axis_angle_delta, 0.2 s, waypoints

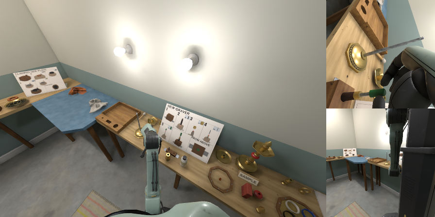R 461 -364 134, 4 -51 -86, 99 -11 11, 11, tips 22 35 129, 23 78 130, 8 52 90, -14 48 80. Base. Head -48 40. Camera 87 -63 784, 51 -57 -64, -74 -67 0

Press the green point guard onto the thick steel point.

position: 0.4 1.8 2.4; rotation: 0.68 0.73 0.01 0.1; thumb: 0.0 0.0 0.0; index: 0.0 0.0 0.0; middle: 0.0 0.0 0.0; ring: 0.0 0.0 0.0
base: 0.0 0.0 0.0
